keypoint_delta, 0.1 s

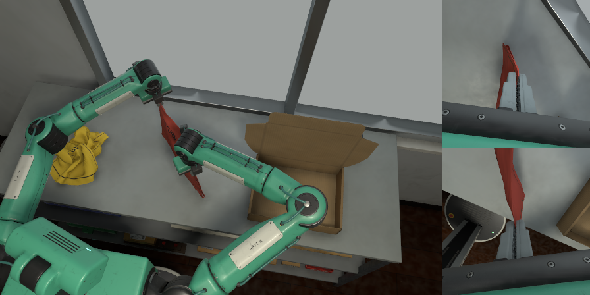R -92 1178 508, 0 100 2, 89 0 45, 2. L -230 1178 790, 2 99 15, 90 -9 44, 3. Base. Camera 1457, 0 89 45, 100 0 0

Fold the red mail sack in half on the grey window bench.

R489500481508500503502500493 L542501496513498506502499512 B500500500
